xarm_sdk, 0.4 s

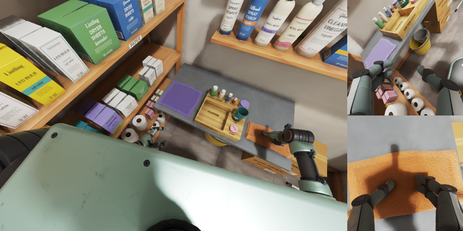R 471 -505 23, 32 -18 -93, -33 -94 6, 47, tips 0 -32 145, 12 31 147, -12 31 147. L 285 124 107, 67 -47 -58, -74 -35 -57, 51, tips 0 34 145, 12 -33 147, -12 -34 147. Base. Camera 112 16 728, 45 12 -89, 26 -97 0
right.set_servo_cartesian([471.0, -504.7, 22.9, 176.2, -21.2, -18.2])
right.set_gripper_position(314)
right.move_thumb(0.0, -32.5, 145.3)
right.move_index(11.5, 31.3, 146.8)
right.move_middle(-11.5, 31.2, 146.5)
left.set_servo_cartesian([284.7, 123.9, 107.3, -135.6, -36.0, -94.4])
left.set_gripper_position(342)
left.move_thumb(0.0, 34.4, 145.5)
left.move_index(11.5, -33.5, 146.7)
left.move_middle(-11.5, -33.6, 146.6)
base.move(0.0, 0.0, 0.0)

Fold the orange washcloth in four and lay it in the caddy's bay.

right.set_servo_cartesian([470.0, -504.7, 21.3, 176.2, -21.1, -18.2])
right.set_gripper_position(253)
right.move_thumb(0.0, -27.4, 145.3)
right.move_index(11.5, 26.3, 146.8)
right.move_middle(-11.5, 26.2, 146.5)
left.set_servo_cartesian([284.7, 124.0, 107.2, -135.6, -35.9, -94.4])
left.set_gripper_position(345)
left.move_thumb(0.0, 34.8, 145.3)
left.move_index(11.5, -33.9, 146.5)
left.move_middle(-11.5, -33.1, 146.8)
